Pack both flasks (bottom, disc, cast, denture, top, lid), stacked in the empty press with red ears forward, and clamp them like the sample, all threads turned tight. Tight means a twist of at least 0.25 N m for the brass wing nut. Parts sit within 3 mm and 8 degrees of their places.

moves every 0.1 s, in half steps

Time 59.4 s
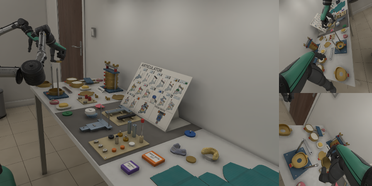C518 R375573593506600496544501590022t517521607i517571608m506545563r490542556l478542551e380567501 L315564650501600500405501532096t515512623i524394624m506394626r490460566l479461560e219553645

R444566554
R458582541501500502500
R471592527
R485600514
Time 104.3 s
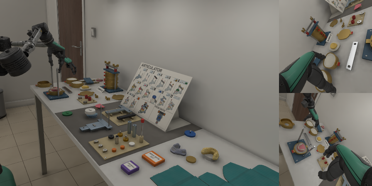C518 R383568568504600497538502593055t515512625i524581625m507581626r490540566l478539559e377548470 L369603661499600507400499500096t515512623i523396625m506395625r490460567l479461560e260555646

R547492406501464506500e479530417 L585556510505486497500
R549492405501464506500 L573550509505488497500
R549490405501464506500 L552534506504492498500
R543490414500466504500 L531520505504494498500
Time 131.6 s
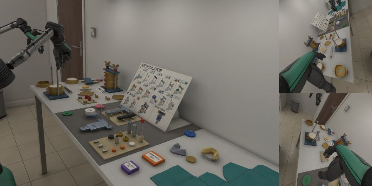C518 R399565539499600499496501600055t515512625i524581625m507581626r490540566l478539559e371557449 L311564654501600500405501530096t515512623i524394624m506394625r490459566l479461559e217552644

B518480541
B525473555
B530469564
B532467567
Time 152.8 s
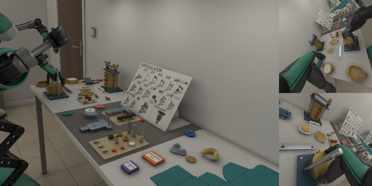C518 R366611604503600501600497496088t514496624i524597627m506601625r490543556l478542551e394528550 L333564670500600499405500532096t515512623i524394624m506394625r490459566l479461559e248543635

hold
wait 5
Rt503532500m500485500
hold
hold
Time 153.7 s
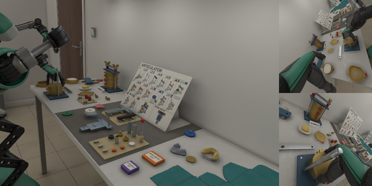C518 R366611604503600501600497496088t515496624i523597627m506601625r490543556l478542551e394528551 L333564670500600499405500532096t515512623i524394624m506394625r490459566l479461559e248543635

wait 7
R500496500t501533500
hold
hold
hold
hold
hold
hold
Rt500532500m501485500
R499500498t500529501m501487500
Rt500513502i500497501m501494501
Rt501500500i500501500m499500500
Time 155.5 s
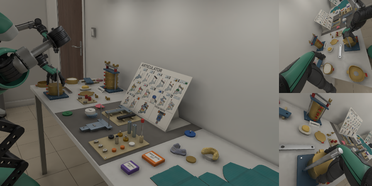C518 R366611604503600501600497496088t515496624i523597627m506602625r490543556l478542551e394529551 L333564670500600499405500532096t515512623i524394624m506394625r490459566l479461559e248543635

Rt500499500i500501500m500501500
R500498500t500499500i500501500m500502500
Rt500499500m500502500
Rt500499500m500503500
Rt501498500m500502500
Rt500498500m500501500
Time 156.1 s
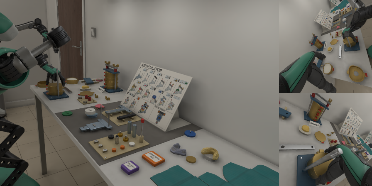C518 R366611604503600501600497496094t515493624i524598627m506605625r490543556l478542551e394529550 L333564670500600499405500532096t515512623i524394624m506394625r490459566l479461559e248543635

hold
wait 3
R500500500
R502502499i499501500
R502498499
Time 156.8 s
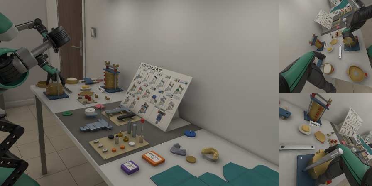C518 R366611604503600501600497496096t515491624i523599627m506606625r490543556l478542551e394529550 L333564670500600499405500532096t515512623i524394624m506394625r490459566l479461559e248543635

R502492499i500501500
R500480500t500498499i501504499r500497503l500499501
R500470500i501505499r500498506l501498505
R500470500m501500500r500499505l500498504
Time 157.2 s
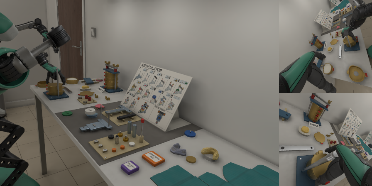C518 R366607604503600501600497496096t515490623i524602626m506606625r490540559l478541552e395527549 L333564670500600499405500532096t515512623i524394624m506394625r490459566l479461559e248543635

R500478500i500503499r500500503l501498506
R499486498t500499500r500500502l500499504
R499492498r500500502l500500504
R500494500r500500502l500500502
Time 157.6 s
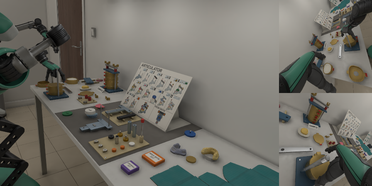C518 R366604604503600501600497496096t515488623i524604625m506606625r490540563l478539558e395526548 L333564670500600499405500532096t515512623i524394624m506394625r490459566l479461559e248543635

Rr500500502
Rr500500502
Rr500500502
hold
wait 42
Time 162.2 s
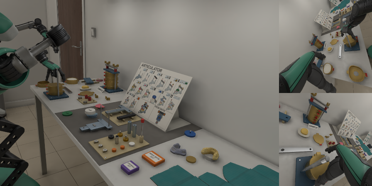C518 R366603604503600501600497496096t515488623i524604625m506606625r490540566l478539559e395526548 L333564670500600499405500532096t515512623i524394624m506394625r490459566l479461559e248543635

R499478498 L496518493502496499500
R501456497 L493540486504492498500
R499432498e498472474 L487566478504486498500
R501416497500496500500e498468468 L483584470504480500500
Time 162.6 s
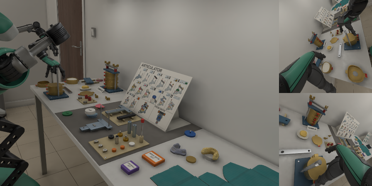C518 R366595603503600501600497496096t515488623i524604625m506606625r490540566l479539559e395523545 L332572667501600501403500526096t515512623i524394624m506394625r490459566l479461559e241547635

R511406490500490500500e506468453 L482596469506478499500
R521406479500482500500e518474438 L483596466506478499500
R532422469500472500500e531486427 L483596466506478499500
R538442464500468500500e539498421 L485594465506480499500
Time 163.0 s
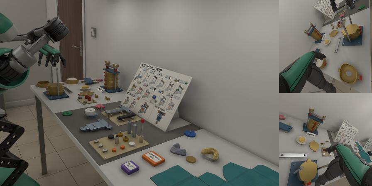C518 R370577600502600502600498509096t515488623i524604625m506606625r490540566l479539559e398518532 L328593661500600506400500510096t515512623i524394624m506394625r490459566l479461559e227553632

R541462460499466498500 L484594468504480498500
R541474460499464498500 L485588469504480498500
R540482463497464499500 L489568477504484500500
R540488463498466501500 L492544484503490501500e488506495
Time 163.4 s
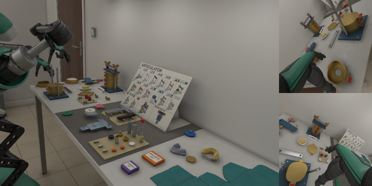C518 R379570592502600501594498534096t515488623i524604625m506606625r490540566l479539559e408522516 L326611655500600509400500496096t515512623i524394624m506394625r490459566l479461559e221559629

R541494462500466500500 L496526491502494499500e494502496
R541496462500464500500 L497516495e496498497
R539494461499464498500 L498510496500498500500e497502499
R539494461499466498500e525568428 L499506498e500502500
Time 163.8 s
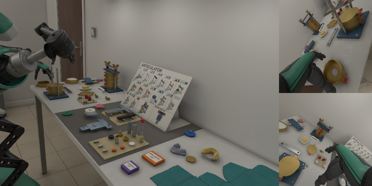C518 R386569585501600501584498554096t515488623i524604625m506606625r490540566l479539559e415532499 L325615653500600510400501493096t515512623i524394624m506394625r490459566l479461559e219559629

R541494462498466501500
R541494462498464501500 L500500500
R541496460500464500500
R541496460500466500500
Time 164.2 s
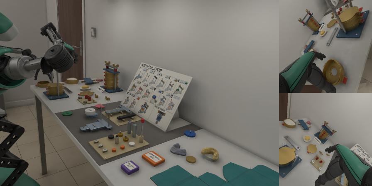C518 R396568576500600501565499576096t515488623i524604625m506606625r490540566l479539559e417547484 L325616653500600510400501492096t515512623i524394624m506394625r490459566l479461559e219559629

R540494463499466498500
R540494463497464499500
R540494463498464501500
R541494462500464500500
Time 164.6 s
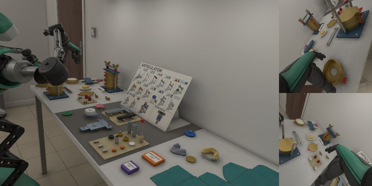C518 R405567568500600500543500590096t515488623i524604625m506606625r490540566l479539559e414558473 L325616653500600510400501492096t515512623i524394624m506394625r490459566l479461559e219559629

R541494460500464500500
R541496460498466501500
R540496463498466501500
R538496464499466498500
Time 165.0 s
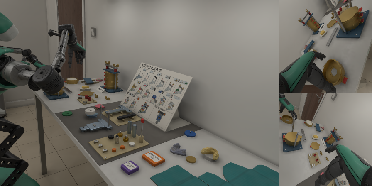C518 R412566561499600500522500598096t515488623i524604625m506606625r490540566l479539559e411565466 L325616653500600510400501492096t515512623i524394624m506394625r490459566l479461559e219559629

R532494469499470498500
R525496474500476500500
R518498482498484501500
R512498488498490501500
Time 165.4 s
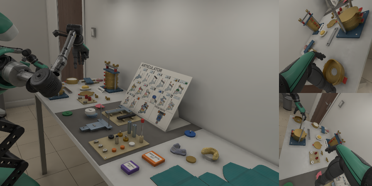C518 R419566554499600500500500600096t515488623i524604625m506606625r490540566l479539559e410567464 L325616653500600510400501492096t515512623i524394624m506394625r490459566l479461559e219559629

R506498495500494500500
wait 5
R500500500
hold
hold
hold
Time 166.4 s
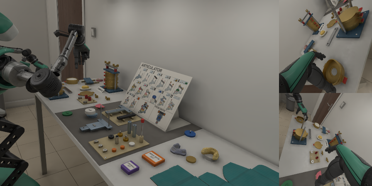C518 R420566553499600499498500600096t515488623i524604625m506606625r490540566l479539559e410567464 L325616653500600510400501492096t515512623i524394624m506394625r490459566l479461559e219559629

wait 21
L500500500
L502506499
L504514498
L504524498
L502528499503502501500
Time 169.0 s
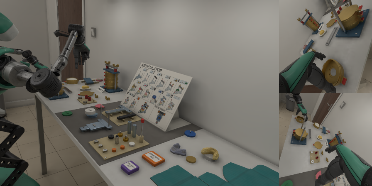C518 R420566553499600500498500600096t515488623i524604625m506606625r490540566l479539559e410567464 L325619653500600510400500492096t515512623i524394624m506394625r490459566l479461559e220560629

L499526498
L499518498500500500500
L500514500
L500510500
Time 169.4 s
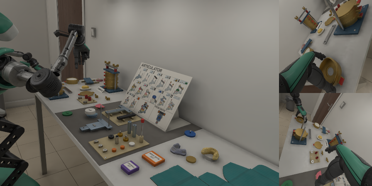C518 R420566553499600500498500600096t515488623i524604625m506606625r490540566l479539559e410567464 L325623653499599510400500493096t515512623i524394624m506394625r490459566l479461559e221561629

L500506500
L500504500
hold
hold
